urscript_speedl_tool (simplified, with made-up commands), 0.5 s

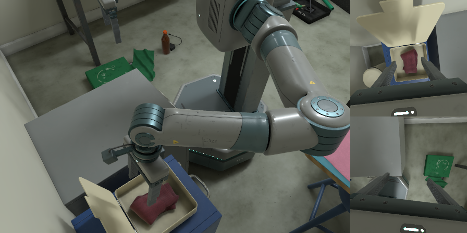R -276 703 970, 0 100 0, -45 0 89, 128. L -101 701 281, -15 98 -11, -58 0 82, 84. Base. Camera 893, -1 81 59, 100 2 0

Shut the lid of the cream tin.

right: speedl(in_tool([0.000, 0.000, 0.000, 0.00, 0.00, 0.00]), a=5)
right: rq_move(0)
left: speedl(in_tool([0.177, -0.001, -0.141, 0.01, 0.41, 0.00]), a=5)
left: rq_move(87)
set_base([0.000, 0.000, 0.000])
